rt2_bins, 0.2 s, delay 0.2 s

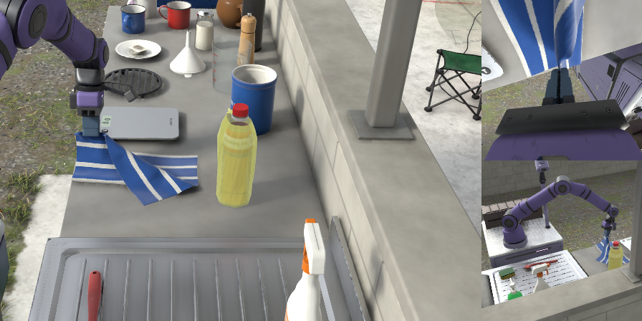R 497 582 90, 0 -24 -97, -1 -97 24, 2. Camera 683 -922 977, 10 84 -54, 99 -8 7

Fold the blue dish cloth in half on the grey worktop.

0 128 146 108 114 129 126 255
